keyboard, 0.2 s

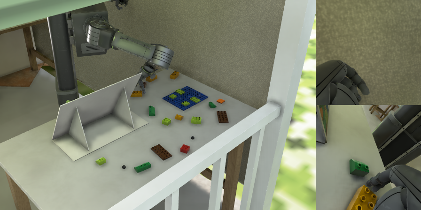R -120 1056 1753, 0 100 0, -100 0 -6, 78, tips 13 -6 105, 20 85 106, 5 85 105, -8 34 56, -18 33 50. L -225 805 2403, 26 94 22, -74 34 -58, 9, tips 14 -24 91, 14 -55 92, 5 -37 62, -8 -34 56, -18 -33 50. Base. Camera 1077, 0 55 84, 100 0 0

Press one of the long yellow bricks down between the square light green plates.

R> x8 thumb 0 4 0 index 0 -3 0 middle 0 -5 1 L> x1
